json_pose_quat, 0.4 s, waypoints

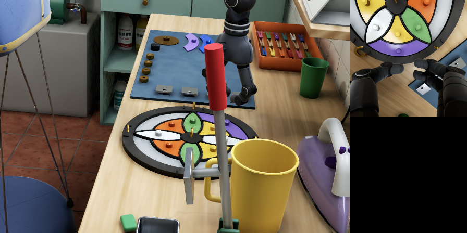R 796 -259 902, 0 0 -100, -75 66 0, 20, tips 0 -22 158, 15 21 160, -15 21 160. Base. Camera 869 -1579 1522, -14 88 -46, 98 19 7
{"arm": {"position": [0.796, -0.259, 0.902], "rotation": [0.002, -0.414, 0.910, 0.000], "gripper": 0.020, "thumb": [0.000, -0.022, 0.158], "index": [0.015, 0.021, 0.160], "middle": [-0.015, 0.021, 0.160]}, "base": [0.000, 0.000, 0.000]}

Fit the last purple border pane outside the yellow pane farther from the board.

{"arm": {"position": [0.747, -0.099, 0.914], "rotation": [-0.002, -0.309, 0.951, 0.001], "gripper": 0.021}}
